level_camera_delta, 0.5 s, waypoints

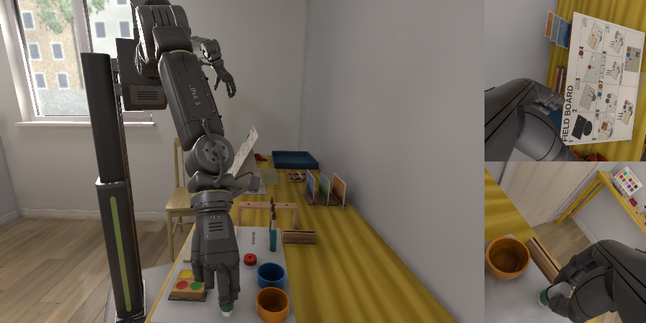R -25 276 298, -1 100 3, 20 4 -98, 10, tips 13 27 104, 19 50 105, 6 49 105, -9 36 47, -18 35 42. L -96 -34 1234, -12 88 46, -80 -36 47, 81, tips 13 10 103, 18 -89 104, 3 -90 105, -11 -90 102, -24 -88 86. Base. Camera 406, 0 25 97, 100 0 0

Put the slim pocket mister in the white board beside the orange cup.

R500513501500500500507t500497500i499503500m500504500r500500500l501499501 L500500500500500500500 B500500500
